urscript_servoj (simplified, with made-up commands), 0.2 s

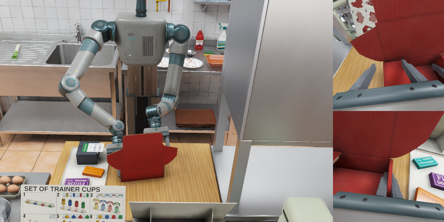R joints 66 22 -116 85 1 -52 107, 735 -79 30, 77 14 -62, 18 -98 0, 9. L joints 13 -6 -18 101 -24 -71 27, 696 119 107, 74 14 -66, 18 -98 0, 91. Torso joints 928. Base. Camera 2089 94 1264, -85 3 -53, 2 100 3
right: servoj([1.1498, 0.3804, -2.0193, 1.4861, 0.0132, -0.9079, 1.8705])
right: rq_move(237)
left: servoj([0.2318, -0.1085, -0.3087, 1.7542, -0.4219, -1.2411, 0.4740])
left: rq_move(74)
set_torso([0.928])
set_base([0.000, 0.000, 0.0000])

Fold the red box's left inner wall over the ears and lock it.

right: servoj([1.1451, 0.3813, -2.0171, 1.4866, -0.0043, -0.9141, 1.8768])
right: rq_move(255)
left: servoj([0.2055, -0.1106, -0.3141, 1.6695, -0.4593, -1.1252, 0.5313])
left: rq_move(92)
set_base([0.000, 0.000, -0.0001])
